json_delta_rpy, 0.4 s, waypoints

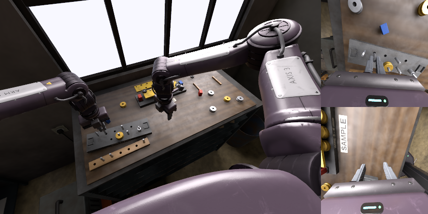R 484 -174 107, 3 -8 -100, -94 -33 0, 52. L 513 148 92, 0 0 -100, 17 -99 0, 8. Base. Camera 128 -24 660, 58 -20 -79, -32 -95 0

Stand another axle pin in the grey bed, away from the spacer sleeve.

{"left": {"position": {"x": 0.0, "y": 0.0, "z": -8.0}, "grip": 0.00}, "base": {"forward": 0.3, "left": 0.3, "turn_left": 0.0}}
